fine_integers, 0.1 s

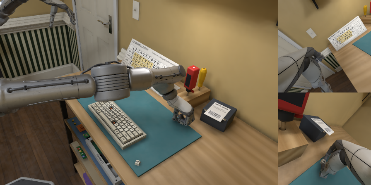R 798 -410 13, 3 -4 -100, 42 -91 5, 3, tips 17 36 123, 18 65 125, 7 47 80, -11 44 71. L 567 322 294, 0 0 -100, -100 0 0, 104, tips 9 10 133, 25 -112 135, 7 -113 135, -11 -113 131. Base. Camera 195 -836 675, 51 63 -58, 80 -60 5
79765,-40966,1252,30214,6643,238,349,1724,3623,12296,1839,6492,12475,714,4691,8007,-1073,4356,7133,56651,32209,29401,22211,-22187,-12,10370,877,991,13309,2490,-11246,13485,651,-11257,13531,-1136,-11324,13129,0,0,0

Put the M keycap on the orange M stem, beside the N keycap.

79794,-40974,1155,30228,6511,84,257,1722,3688,12151,1864,6453,12328,714,4691,7907,-1073,4356,7033,56699,32199,29381,22205,-22179,-10,10370,877,990,13309,2492,-11246,13485,653,-11257,13531,-1136,-11324,13129,0,5,5
